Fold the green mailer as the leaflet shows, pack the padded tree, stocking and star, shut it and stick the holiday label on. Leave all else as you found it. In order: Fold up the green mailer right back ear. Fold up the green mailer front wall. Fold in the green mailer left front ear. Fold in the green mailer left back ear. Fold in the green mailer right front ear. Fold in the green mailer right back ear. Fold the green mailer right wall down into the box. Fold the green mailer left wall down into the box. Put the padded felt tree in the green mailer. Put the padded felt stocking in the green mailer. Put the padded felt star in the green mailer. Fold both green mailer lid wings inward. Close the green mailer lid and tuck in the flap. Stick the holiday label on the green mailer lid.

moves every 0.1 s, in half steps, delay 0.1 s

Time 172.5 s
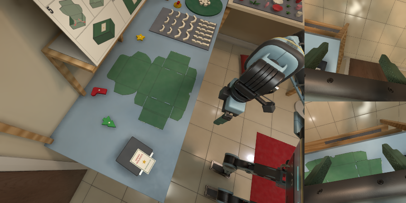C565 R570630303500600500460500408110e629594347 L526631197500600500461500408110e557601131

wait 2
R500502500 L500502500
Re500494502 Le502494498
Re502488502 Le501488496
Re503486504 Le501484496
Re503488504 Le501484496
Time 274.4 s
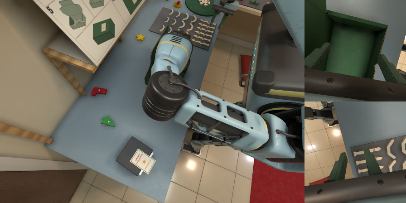C565 R592638426492598481409500541036e670593458 L535653373513595528591501458102e507578284

L462480399499504498500
L459490398e494492394
L458494400498502501500
L454494402500504500500
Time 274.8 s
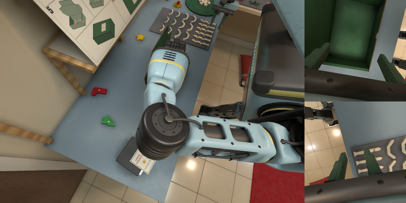C565 R592638426492598481409500541036e670593458 L525648349513595528590500456102e506576260

L448496402
L443498405
L439498411498502501500e525506414
L433498418498504501500
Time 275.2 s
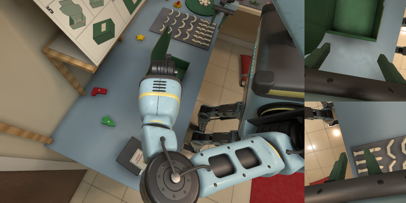C565 R592637426492598481409500541036e670593458 L513647328514595528589500454102e510579238

L425500421
L424502421499502498500
L422500422
L422500422500502500500e520508461
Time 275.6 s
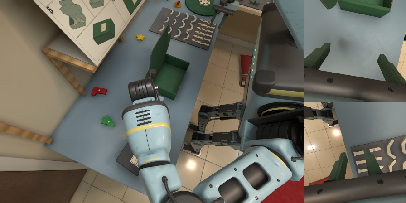C565 R592638426492598481409500541036e670593458 L497647311515595528588500453102e515583225

L423502424500504500500
L420506429
L414512441498502501500
L413524463498502501500
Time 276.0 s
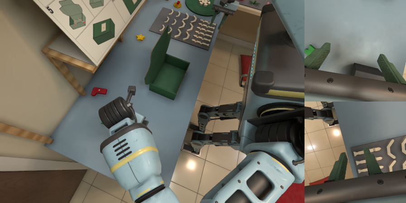C565 R592637426492598481409500541036e670594458 L479649296516595527587499451102e517585221

L412534487
L417542509501502502500e464514563
L419546525501502502500
L421548533
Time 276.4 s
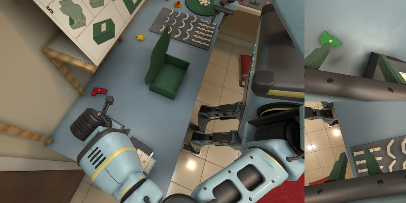C565 R592638426492598481409500541036e670593458 L461657296516595527586500450102e511589233

L428548535500502500500
L454532526
hold
hold
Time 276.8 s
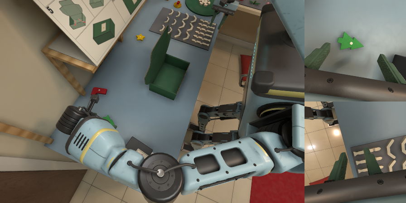C565 R592638426492598481409500541036e670593458 L451664300517595527586499449102e506595246

hold
L499532509
L500560515
L503568516
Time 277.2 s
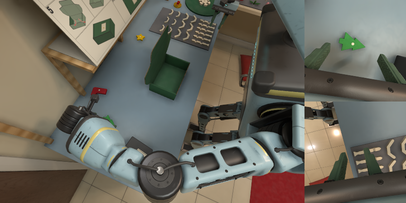C565 R592638426492598481409500541036e670593458 L451668301516595527586499449102e506598249

L504554514
L505544511
L503532507
L502518504
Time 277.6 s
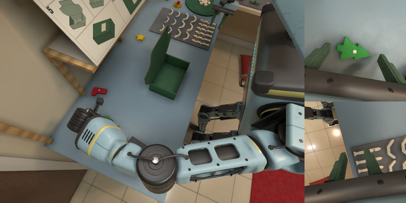C565 R592638426492598481409500541036e670593458 L452679304516595527586499449102e506603252

hold
hold
L500500500500500500460
L500500500500500500460
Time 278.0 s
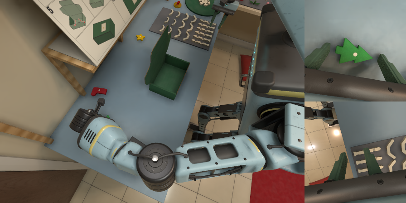C565 R592638426492598481409500541036e670593458 L452680304516595527586500449092e506604252

L500500500500500500460
hold
hold
hold
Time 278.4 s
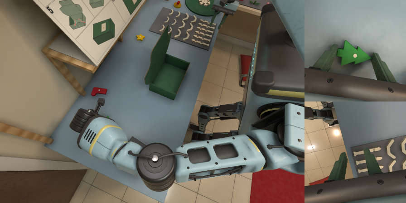C565 R592638426492598481409500541036e670593458 L452680304516595527586500449065e506604252

hold
hold
hold
hold
L505458491
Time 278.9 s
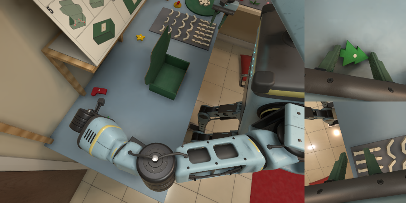C565 R592638426492598481409500541036e670593458 L452680304516595527586500449061e506604252

L511416480e505444455
L523398467
L539412460500498500500
L548422460
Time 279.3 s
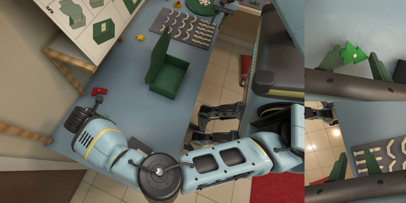C565 R592638426492598481409500541036e670593458 L457662298516595527586500450061e508592238

L547434467500498500500
L532460482
hold
hold
